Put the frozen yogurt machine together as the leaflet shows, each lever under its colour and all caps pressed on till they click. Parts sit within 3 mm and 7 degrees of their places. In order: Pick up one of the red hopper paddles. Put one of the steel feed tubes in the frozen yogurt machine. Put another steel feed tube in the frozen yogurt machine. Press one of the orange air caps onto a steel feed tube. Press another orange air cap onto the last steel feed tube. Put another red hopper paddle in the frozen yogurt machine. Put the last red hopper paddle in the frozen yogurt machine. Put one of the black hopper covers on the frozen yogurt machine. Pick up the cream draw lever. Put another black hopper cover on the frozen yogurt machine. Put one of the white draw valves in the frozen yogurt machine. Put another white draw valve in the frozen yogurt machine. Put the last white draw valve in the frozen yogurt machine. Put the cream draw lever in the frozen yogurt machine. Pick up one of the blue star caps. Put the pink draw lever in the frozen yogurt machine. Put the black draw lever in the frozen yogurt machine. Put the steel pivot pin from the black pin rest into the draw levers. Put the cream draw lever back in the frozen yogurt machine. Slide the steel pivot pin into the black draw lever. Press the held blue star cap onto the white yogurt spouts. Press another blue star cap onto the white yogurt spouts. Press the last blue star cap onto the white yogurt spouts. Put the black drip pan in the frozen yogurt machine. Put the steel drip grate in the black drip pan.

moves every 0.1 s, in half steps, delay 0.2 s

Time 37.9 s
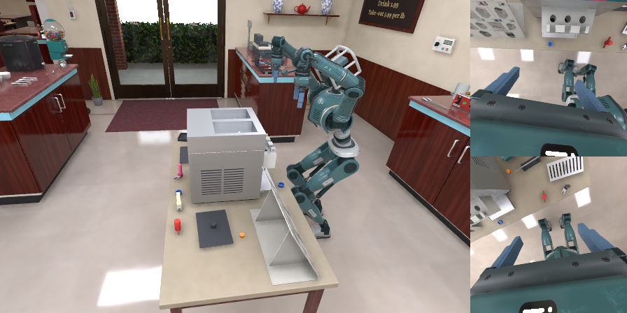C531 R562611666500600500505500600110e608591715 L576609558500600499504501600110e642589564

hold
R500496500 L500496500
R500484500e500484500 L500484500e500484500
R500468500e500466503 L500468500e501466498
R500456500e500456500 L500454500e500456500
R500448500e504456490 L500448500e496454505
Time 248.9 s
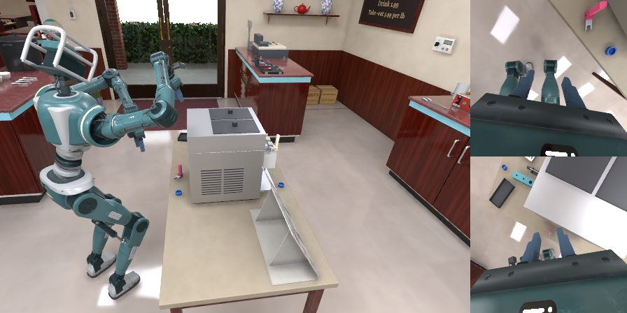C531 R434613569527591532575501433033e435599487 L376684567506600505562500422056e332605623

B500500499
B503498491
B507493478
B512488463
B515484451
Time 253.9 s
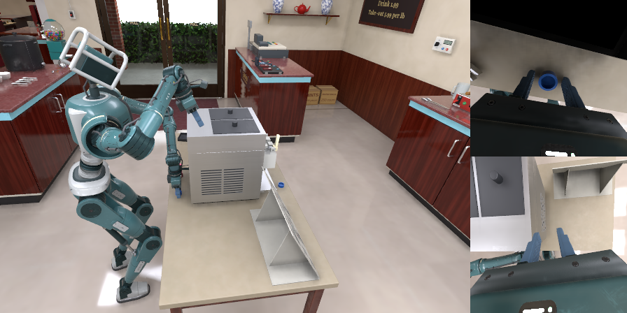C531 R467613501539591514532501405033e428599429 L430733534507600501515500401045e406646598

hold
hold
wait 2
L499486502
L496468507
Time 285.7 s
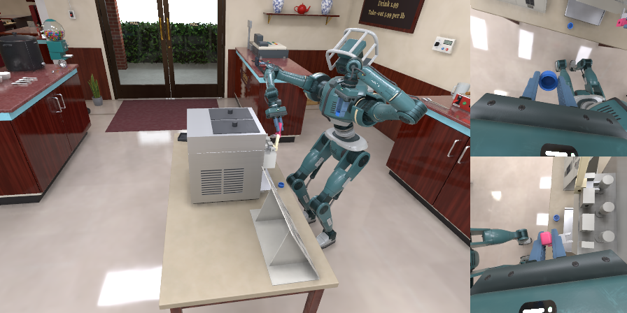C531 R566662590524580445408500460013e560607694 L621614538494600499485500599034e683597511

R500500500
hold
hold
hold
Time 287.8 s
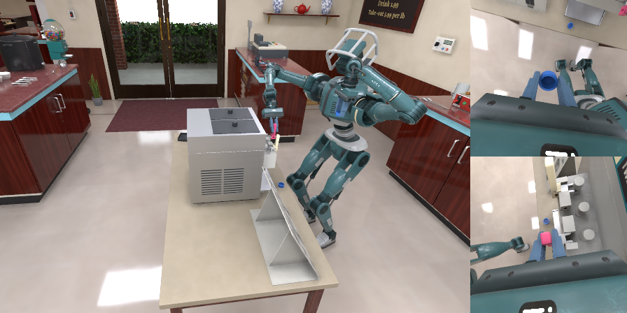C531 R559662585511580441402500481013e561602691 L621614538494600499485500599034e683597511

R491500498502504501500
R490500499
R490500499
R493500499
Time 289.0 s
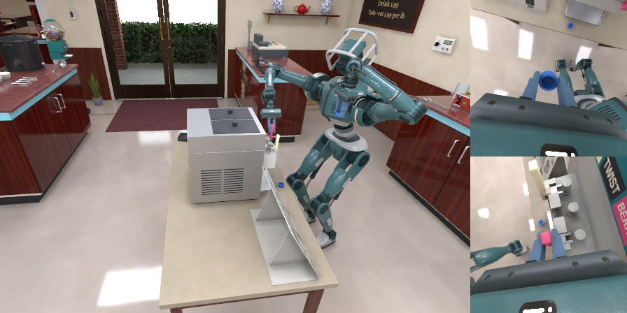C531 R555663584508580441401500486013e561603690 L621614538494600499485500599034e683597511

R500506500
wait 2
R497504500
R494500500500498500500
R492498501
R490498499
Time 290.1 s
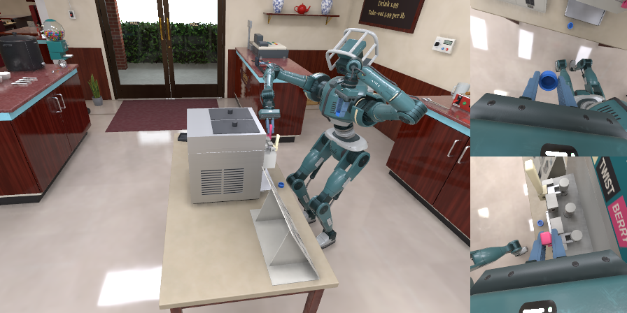C531 R553663584509580441401500485013e560605690 L621614538494600499485500599034e683597511

R489500498
R490500499
R493500499
hold
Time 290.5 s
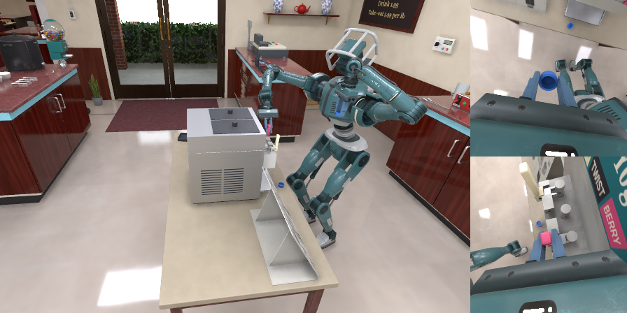C531 R550663584509580440401500485013e560606690 L621614538494600499485500599034e683597511

hold
R500500500500498500515
R500500500500498500512
hold
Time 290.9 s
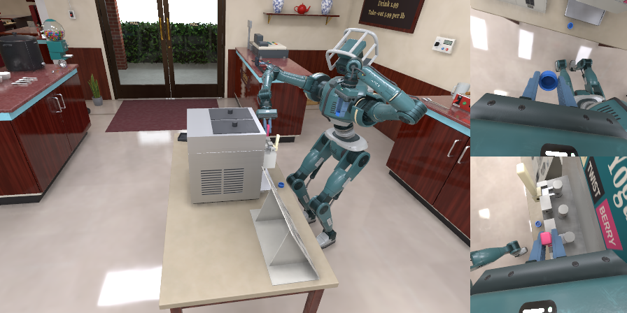C531 R550663584509580440401500485013e560606690 L621614538494600499485500599034e683597511

hold
hold
R503488500
R507470501e506478502
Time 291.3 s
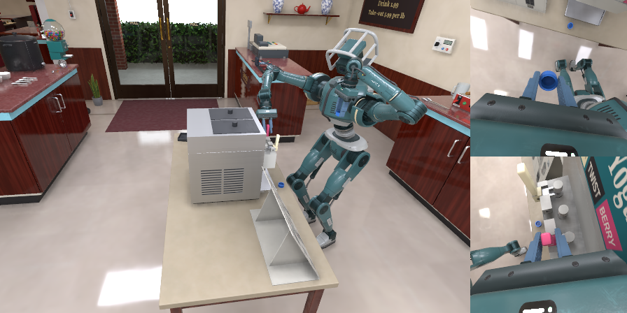C531 R550663584510580440401500484025e560607690 L621614538494600499485500599034e683597511

R508452507
R507440514
R501446538502496501500
R496462568503494500500
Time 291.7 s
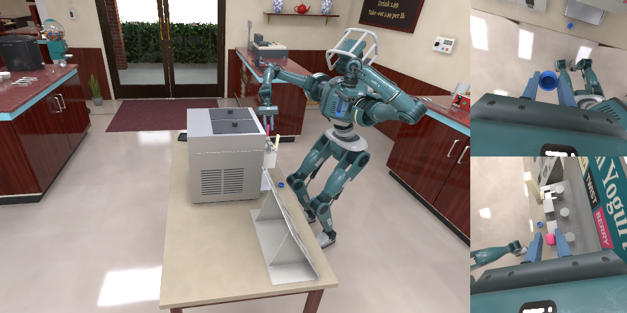C531 R551655584510580440401500484025e561602692 L621614538494600499485500599034e683597511

R495490594504490501500e513500580
R499518611504488501513e517512591
R506538616504486501500e520528596
R507550614506486502500e525534593
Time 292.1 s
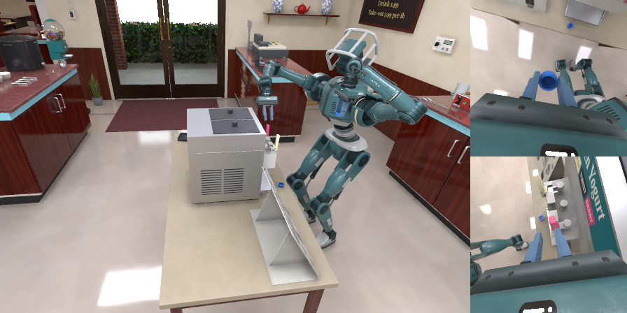C531 R550650601512581443402499479026e564602708 L621614538494600499485500599034e683597511

R508558613506484502500e529538586
R508562610506482502500e533544581
R508566607506482502500e535542570
R508570607507482501500e539538565
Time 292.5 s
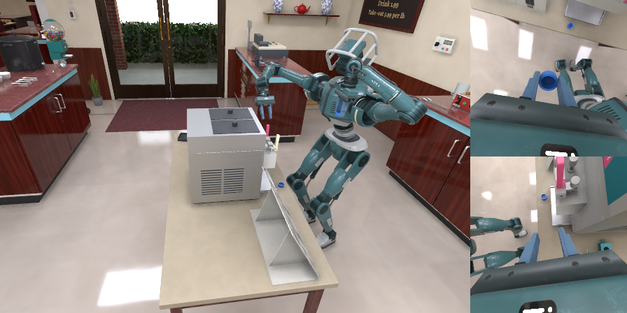C531 R552660626516583447405498468038e570610728 L621614538494600499485500599034e683597511

R506570606507482501500e541534559
R505568605506482502500e544530554
R505570605506484502500
R503570603504484501500
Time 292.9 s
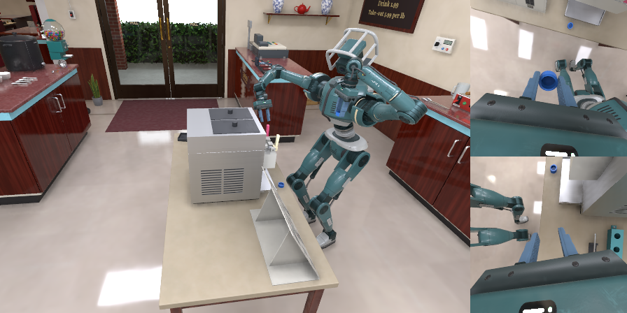C531 R553675650522586453410498455038e580618742 L621614538494600499485500599034e683597511

R502570605504484501500
R500568603504484501500
R496566602504484501500
R492564601504486501500
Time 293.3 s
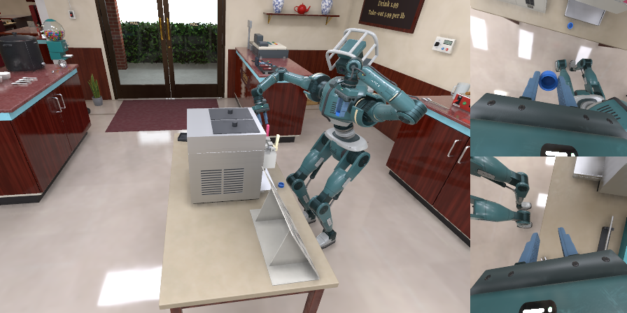C531 R553691672526587458417498445038e589624751 L621614538494600499485500599034e683597511

R488552590503490500500
R484538576503492500500
R481522555
R486510535503498500500
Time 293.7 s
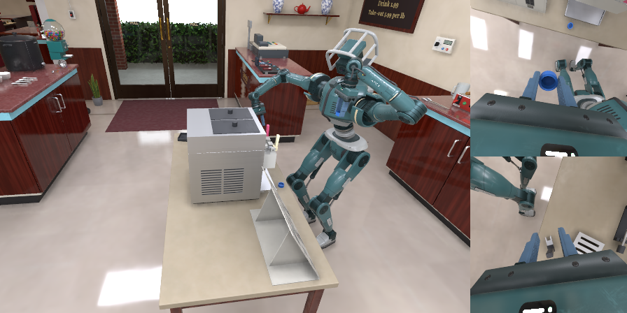C531 R551703693530588462422499437038e593627753 L621614538494600499485500599034e683597511

R490502518
R496500505500498500500
hold
hold
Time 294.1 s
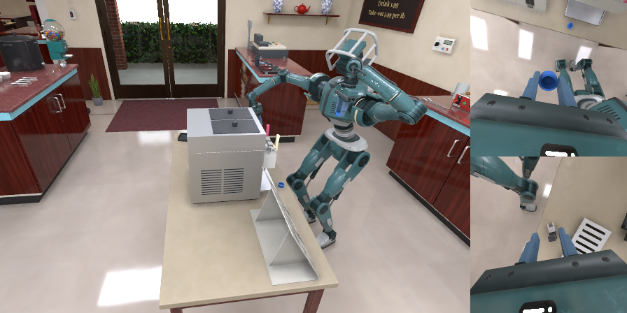C531 R548705700530588464423500436038e593627753 L621614538494600499485500599034e683597511

hold
R497514500
R496528499502498501500e482498490
R496540499502496501500e478498486
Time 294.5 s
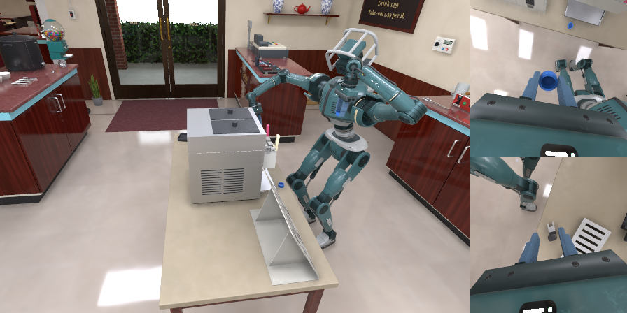C531 R548706700530588464424500436038e593627753 L621614538494600499485500599034e683597511

R494544500500496500500
R499544502
R500538500
R500534500
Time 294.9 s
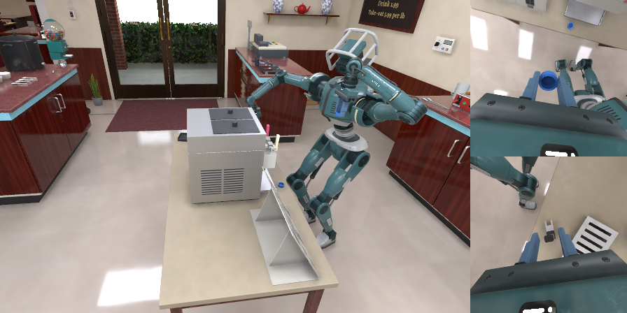C531 R547716700532588465425500434038e587628749 L621614538494600499485500599034e683597511

R500534500
R499532502
R499524502
R500514500
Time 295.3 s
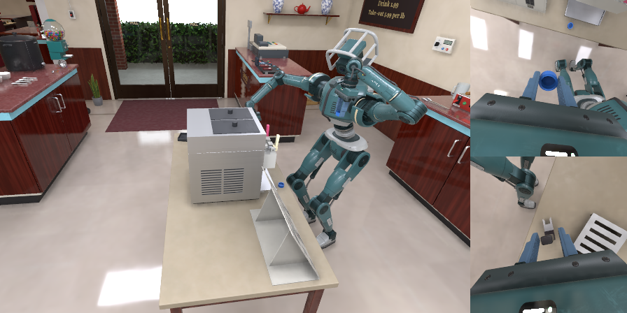C531 R547723700531588465425500434038e584630747 L621614538494600499485500599034e683597511

hold
hold
R500498500502500501462
hold
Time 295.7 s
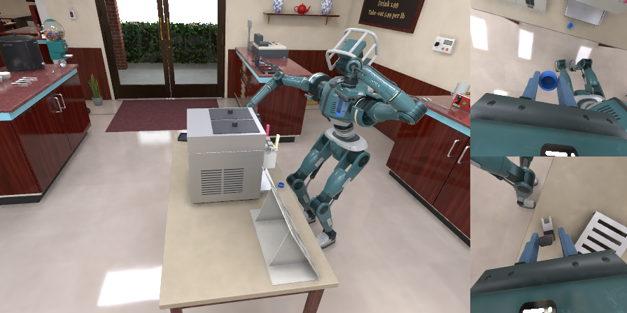C531 R547725700531588465425500434038e584630746 L621614538494600499485500599034e683597511

hold
hold
hold
hold
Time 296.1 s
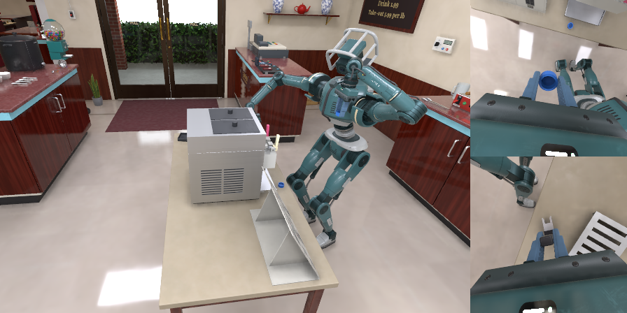C531 R547725700531589466425500434018e584630746 L621614538494600499485500599034e683597511

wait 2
R500486500
R501472496
R511466472502508501500
R520466443504516501500
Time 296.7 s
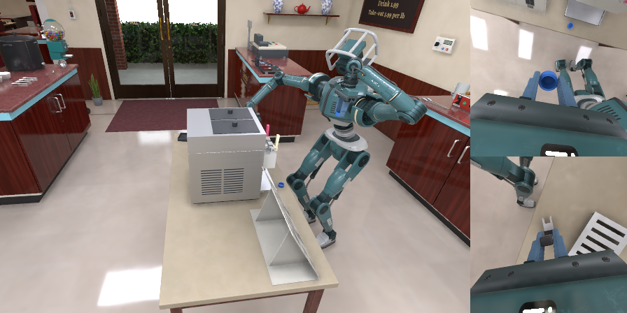C531 R547722700531589466425500434017e585629747 L621614538494600499485500599034e683597511

R527460417509524502500
R530454401511534502500
R531450394511540502500
R529448393511544502500
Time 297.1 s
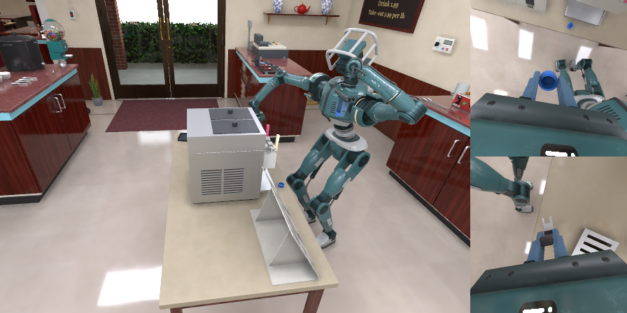C531 R553713683523591466414503448017e587627749 L621614538494600499485500599034e683597511

R526448393510550504500
R525448392509554502500e456478456
R522448392507556504500e445470444
R521448394506558505500e439470426
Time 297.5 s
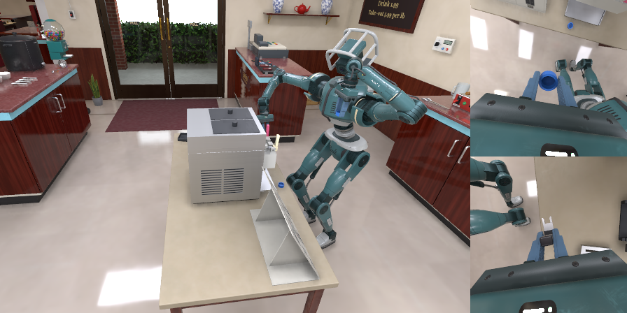C531 R559702659509594468402503482017e581624743 L621614538494600499485500599034e683597511

R521448394503560505500e439470415
R519446392500560506500e440466401
R516446392498560506500e445464389
R515446391495560506500e454464379
